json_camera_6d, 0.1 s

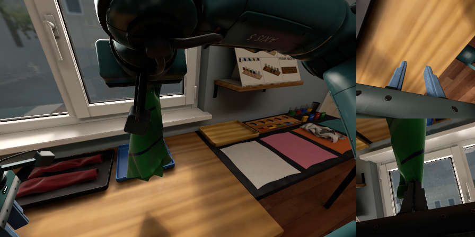R -72 -72 285, -25 6 97, -96 13 -26, 2. L -321 227 263, 0 90 43, 61 34 -72, 36. Base. Head -17 26. Camera 470, 0 -90 -44
{"right": {"position": [-0.072, -0.072, 0.285], "rotation": [0.141, 0.990, -0.021, -0.957, 0.131, -0.258], "gripper": 0.002}, "left": {"position": [-0.321, 0.227, 0.263], "rotation": [0.793, -0.261, 0.551, 0.609, 0.343, -0.715], "gripper": 0.036}, "base": [0.000, 0.000, 0.000], "head": [-0.301, 0.452]}

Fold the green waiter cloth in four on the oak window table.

{"right": {"position": [-0.088, -0.061, 0.281], "rotation": [0.142, 0.990, -0.021, -0.957, 0.131, -0.260], "gripper": 0.000}, "left": {"position": [-0.320, 0.226, 0.263], "rotation": [0.793, -0.262, 0.550, 0.609, 0.343, -0.715], "gripper": 0.036}, "base": [0.000, 0.000, 0.000], "head": [-0.301, 0.453]}
